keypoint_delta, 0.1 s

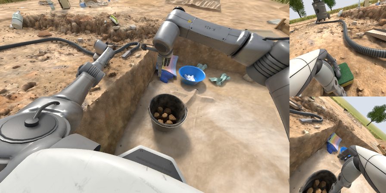R 98 345 492, 0 100 0, 35 0 94, 104, tips 9 -10 133, 25 112 135, 7 113 135, -11 113 131. L -397 512 847, 14 93 34, 97 -6 -25, 62, tips 9 5 134, 21 -38 116, 6 -108 135, -11 -108 131. Camera 950, 0 77 63, 100 0 0

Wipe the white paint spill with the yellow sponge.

R500500500500500500500500500 L501501501503500499494501500t500500500i500500501m500500500r500500500
